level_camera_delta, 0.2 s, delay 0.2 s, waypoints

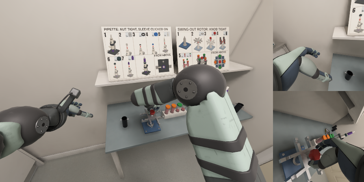R 105 460 415, 0 100 0, 79 0 62, 43, tips 13 12 105, 20 67 106, 5 68 106, -8 34 55. L -207 269 248, 38 77 52, 81 0 -58, 72, tips 12 3 105, 20 -81 105, 5 -81 105, -8 -34 56. Base. Head -12 35. Camera 610, 0 58 82, 100 0 0

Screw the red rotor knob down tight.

R500500500500483500501t499500500i500499500m500499500r500500500 L499500500500500501500t500500500i500500500m500500500r500500500 B500500500 E500501
